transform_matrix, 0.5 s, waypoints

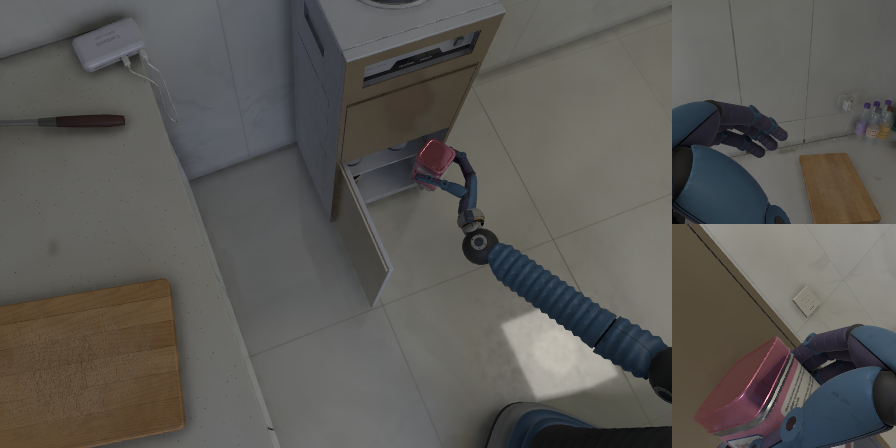R 724 -576 478, 96 -26 -9, -26 -97 0, 78, tips 14 -4 145, 23 88 143, 6 89 143, -11 89 138. L 636 150 1372, 58 -41 -71, -66 -75 -11, 116, tips 15 27 139, 23 -111 142, 6 -111 142, -11 -112 137. Camera 741 131 1854, 10 -32 -94, -92 -40 4
right matrix: 0.086 -0.261 0.962 0.724 -0.022 -0.965 -0.260 -0.576 0.996 0.001 -0.089 0.478; gripper: 0.078; thumb: 0.014 -0.004 0.145; index: 0.023 0.088 0.143; middle: 0.006 0.089 0.143; ring: -0.011 0.089 0.138
left matrix: 0.483 -0.657 0.579 0.636 -0.525 -0.746 -0.409 0.150 0.701 -0.106 -0.706 1.372; gripper: 0.116; thumb: 0.015 0.027 0.139; index: 0.023 -0.111 0.142; middle: 0.006 -0.111 0.142; ring: -0.011 -0.112 0.137

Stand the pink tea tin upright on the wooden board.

right matrix: 0.082 -0.226 0.971 0.745 -0.020 -0.974 -0.225 -0.530 0.996 -0.001 -0.084 0.579; gripper: 0.063; thumb: 0.016 0.015 0.148; index: 0.022 0.069 0.140; middle: 0.006 0.079 0.141; ring: -0.010 0.084 0.137
left matrix: 0.483 -0.657 0.579 0.636 -0.525 -0.746 -0.409 0.151 0.701 -0.107 -0.705 1.373
